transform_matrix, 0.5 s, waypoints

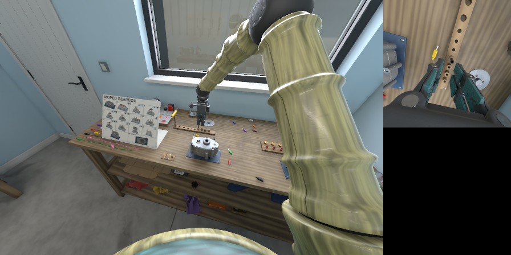R 843 -167 100, 0 1 -100, 92 -39 0, 26. Base. Camera 137 -12 618, 78 -10 -62, -13 -99 0
matrix: 0.388 0.922 0.001 0.843 0.922 -0.388 0.009 -0.167 0.009 -0.003 -1.000 0.100; gripper: 0.026
base: 0.000 0.000 0.000

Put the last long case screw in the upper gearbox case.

matrix: 0.376 0.927 0.010 0.852 0.927 -0.376 0.008 -0.169 0.011 0.006 -1.000 0.090
